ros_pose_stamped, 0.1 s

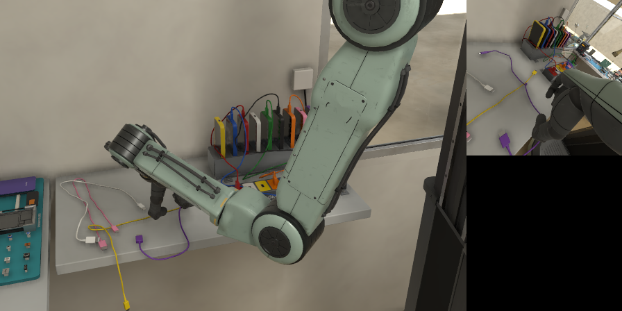R 399 -365 918, 8 -9 -99, -75 -66 0, 28, tips 22 23 129, 22 88 131, 8 52 89, -14 48 80. Camera 285 672 1612, -2 -88 -47, -100 2 -1
pose: {position: {x: 0.3986, y: -0.3653, z: 0.9185}, orientation: {x: 0.909, y: -0.413, z: 0.055, w: 0.024}}
gripper: {position: 0.0278}
thumb: {thumb_x: 0.0222, thumb_y: 0.0235, thumb_z: 0.1290}
index: {index_x: 0.0220, index_y: 0.0884, index_z: 0.1306}
middle: {middle_x: 0.0081, middle_y: 0.0525, middle_z: 0.0892}
ring: {ring_x: -0.0137, ring_y: 0.0485, ring_z: 0.0796}

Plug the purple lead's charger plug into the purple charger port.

pose: {position: {x: 0.4069, y: -0.3603, z: 0.9179}, orientation: {x: 0.902, y: -0.426, z: 0.064, w: 0.021}}
gripper: {position: 0.0173}
thumb: {thumb_x: 0.0222, thumb_y: 0.0322, thumb_z: 0.1290}
index: {index_x: 0.0230, index_y: 0.0797, index_z: 0.1306}
middle: {middle_x: 0.0081, middle_y: 0.0523, middle_z: 0.0890}
ring: {ring_x: -0.0137, ring_y: 0.0485, ring_z: 0.0798}
